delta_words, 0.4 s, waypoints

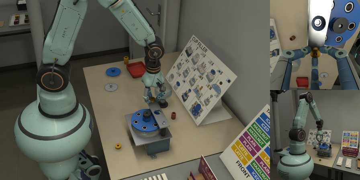R 65 743 876, 0 100 0, -99 0 14, 25, tips 0 -19 146, 18 11 146, -19 10 146. Base. Camera 1727, -1 62 78, 100 2 0

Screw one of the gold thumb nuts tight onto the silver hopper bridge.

R up 1 cw 6 close 18t500509495i487492492m513493493 B500500500
